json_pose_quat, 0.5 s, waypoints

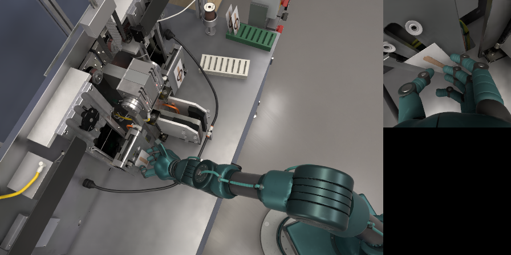R 532 560 64, 56 53 -64, 41 -84 -34, 20, tips 0 -38 145, 35 14 147, 12 -1 140, -12 1 141, -35 -17 119. Camera 227 425 1035, 35 -4 -94, -37 -92 -10
{"arm": {"position": [0.532, 0.560, 0.064], "rotation": [0.244, -0.894, -0.135, -0.350], "gripper": 0.020, "thumb": [0.000, -0.038, 0.145], "index": [0.035, 0.014, 0.147], "middle": [0.012, -0.001, 0.140], "ring": [-0.012, 0.001, 0.141], "little": [-0.035, -0.017, 0.119]}}

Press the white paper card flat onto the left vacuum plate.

{"arm": {"position": [0.533, 0.561, 0.053], "rotation": [0.243, -0.895, -0.134, -0.350], "gripper": 0.034, "thumb": [0.000, -0.052, 0.142], "index": [0.035, 0.015, 0.147]}}
